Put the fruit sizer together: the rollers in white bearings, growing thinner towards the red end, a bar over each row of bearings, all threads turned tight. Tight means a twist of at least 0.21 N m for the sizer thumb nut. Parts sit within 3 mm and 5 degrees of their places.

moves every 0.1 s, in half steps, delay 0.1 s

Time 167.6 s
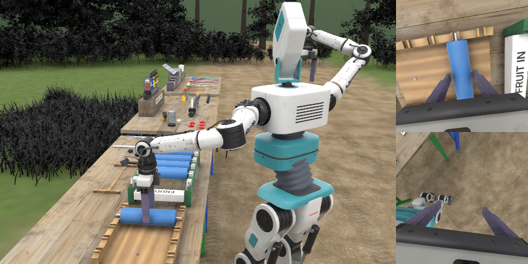C517 R645578739500600500583500556128e699537693 L456672540500600500509500600070e526587521

L500504500
hold
L502500500500500500460
L500498500500500500460
L500498500500500500460
L500500502500500500460
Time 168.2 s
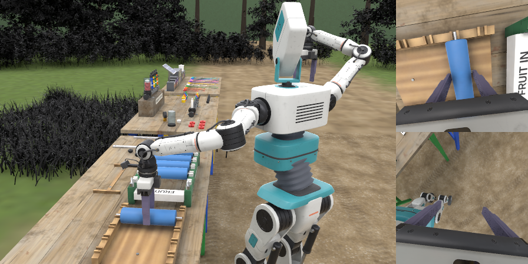C517 R645578739500600500583500556128e699537693 L456674540500600500508500600057e526587521

L500500502500500500490
L500500502500500500490
L500488502500500500490
L500466502
L500440508e510490498
L502418514e510488498
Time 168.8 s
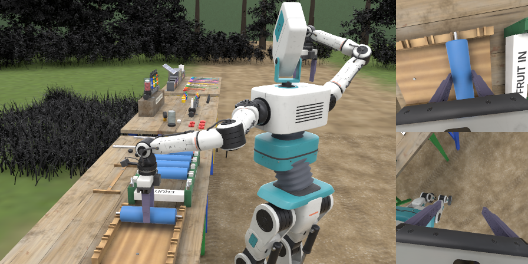C517 R645578739500600500583500556128e699537693 L456671540500600500509500600057e526586521

L505410530e504482500
L506414548e498474502
L508430568e484480507
L511450584e474492509
L511470594
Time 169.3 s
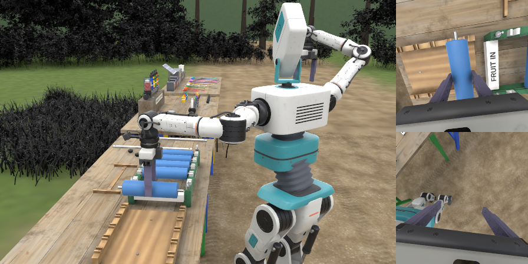C517 R645578739500600500583500556128e698537693 L457649551500600499508501600057e526581521

L513484598
L513494600
L513500600
L511508596
L511522588
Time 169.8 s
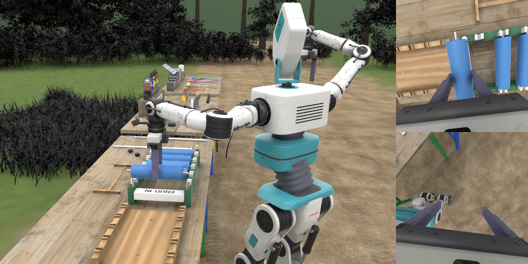C517 R645578739500600500583500556128e699537693 L461645578500600499508501600057e515580526

L508536570e457514523
L505544544
L503540522
L502530508
L502518502
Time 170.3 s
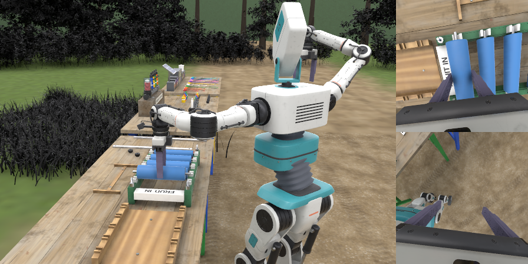C517 R645578739500600500583500556128e699537693 L463655594500600499508500600057e504582532

hold
hold
hold
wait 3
L500500500
L500504500
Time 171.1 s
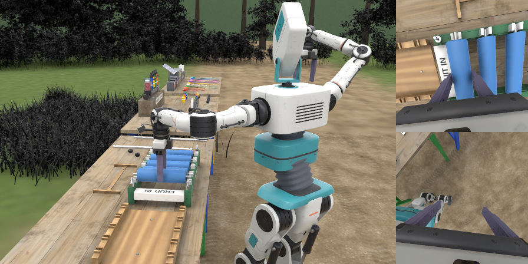C517 R645578739500600500583500556128e699537693 L463657594500600500508500600057e504582532

L500508502
L500510502
L500510500
L500508500
L500508500
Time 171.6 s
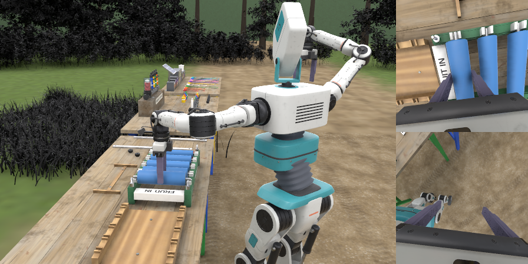C517 R645578739500600500583500556128e699537693 L463660594500600500508500600057e503582532

L500510500
L500510500
L500508500
L500508500
L500506500
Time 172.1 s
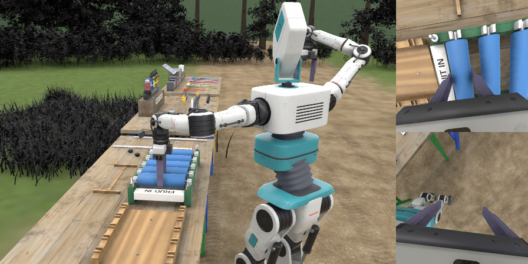C517 R645578739500600500583500556128e699537693 L463663594500600500508500600057e503581532

hold
hold
L500498500
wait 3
L500498500500500500510
L500500500
hold
hold
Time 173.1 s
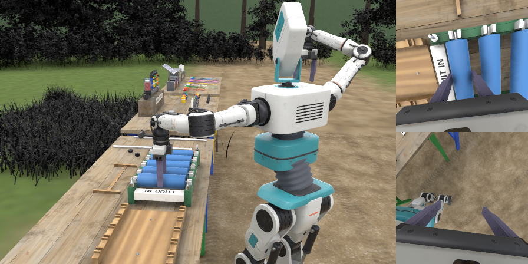C517 R645578739500600500583500556128e699537693 L463664594500600500508500600058e503581533

hold
L500488500
L500470500
L500450500
L502434500
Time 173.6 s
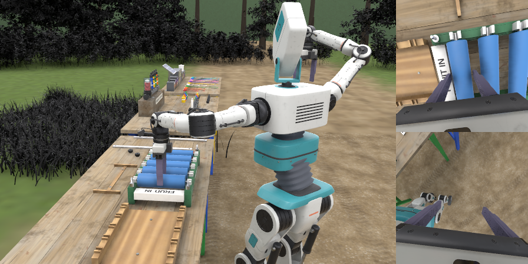C517 R645578739500600500583500556128e699537693 L463660594500600500509500600067e503581532

L502432500
L500442500
L498458500
L500472502
L500484502
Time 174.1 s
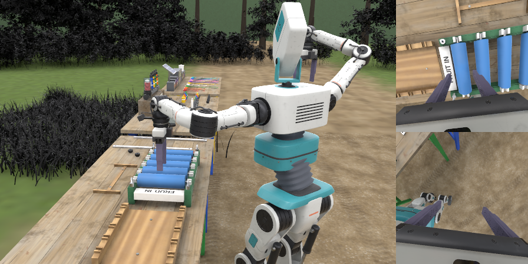C517 R645578739500600500583500556128e699537693 L463644594500600500508500600067e504581532

L500494500
hold
hold
B501500499
B505500493
B513500483
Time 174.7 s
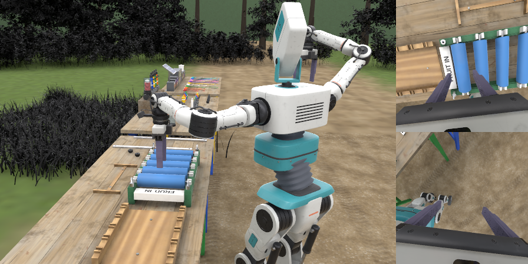C517 R646578739500600500583500556128e699537693 L463642595500600500509500600067e504581532

B522499472
R500502504 L498500506 B530499462
B537499452
B543498443
R500500500 L498502502500500500500 B549497436
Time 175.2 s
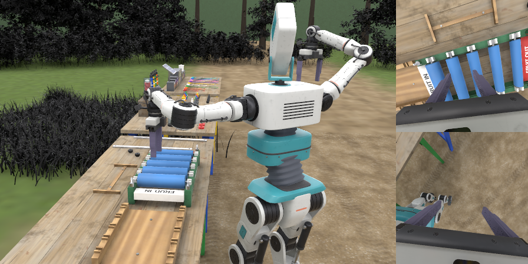C517 R655578745500600500590500544128e700537693 L453642629500600500523500597067e487581556

B553496431
B556496427
B558496425
L502498500 B559496424
Le500508498 B558496424
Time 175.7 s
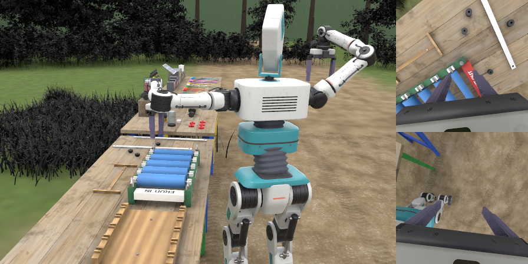C517 R674578755500600500598500517128e704537691 L448642698500600500549500587067e461581617

B556496426
B553496431
B549497437
B543498443
B536498451
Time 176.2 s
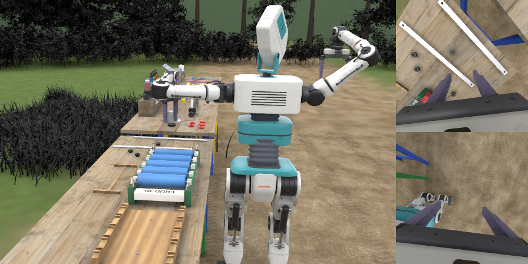C517 R695578758500600500600500490128e706537689 L462642764500600500570500571067e453582684

B529499461
R500500498 B522500472
L498500498 B514500483
R498498500 L496500496
B501500503
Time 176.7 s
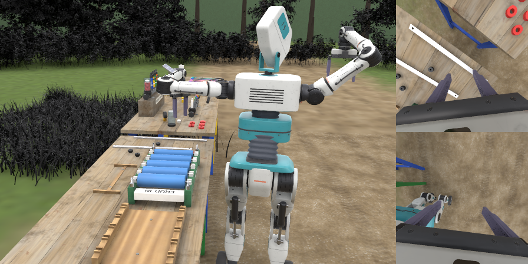C517 R704578758500600500598500479128e707537688 L473642791500600499578500563067e456582718

B501500511
B503500518
B504500526
R500502502 L500500500 B506500533
R498500500 L498500498 B507500539
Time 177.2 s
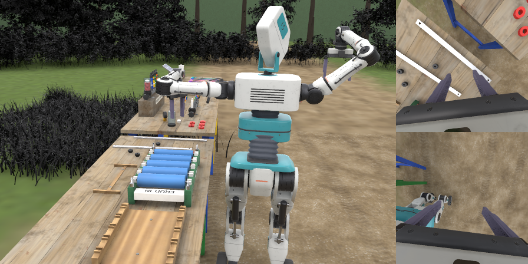C517 R700578767500600500599500486128e708537695 L468642784500600500574500568067e456582711

R498500502 B508500546
B508501552
L500500498 B509501558
B510501563
B511500567
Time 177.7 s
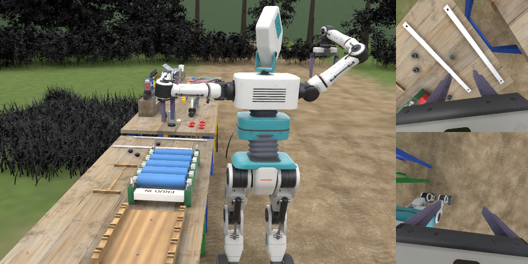C517 R686578792500600500600500505128e708537722 L455642762500600500559500581067e457582690

R500500502 B511500571
B512501575
L498500498500498500500 B512501577
B513501579
B513501581
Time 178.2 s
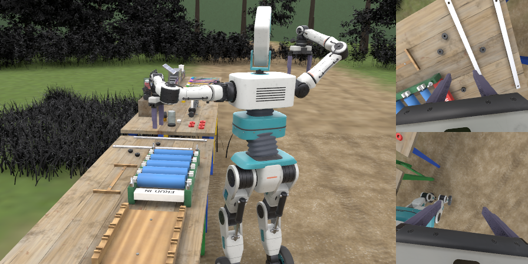C517 R657578823500600500594500533128e699536761 L444642728500600500533500594067e467582660

B513501581
R498500500 L500502500 B513501581
B513501580
B512501579
B512501577
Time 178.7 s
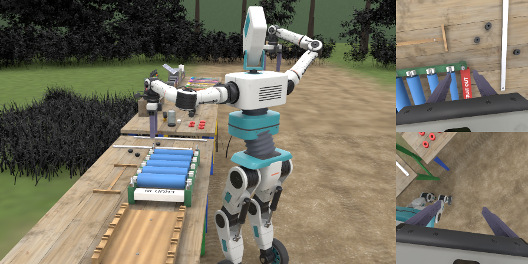C517 R617578845500600500579500561128e676536799 L444642689500600500502500600067e487582632

B512501574
B511501570
B510501566
B510500561
R502500500 L500500500 B509500556
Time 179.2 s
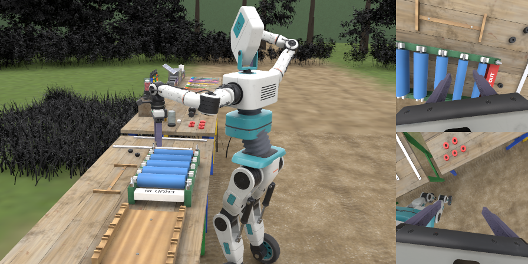C517 R578578854500600500560500580128e646536826 L454642656500600500474500597067e511582612

B508500551
L500500502 B507501545
B506501538
B505500530
R502500500 B504500523
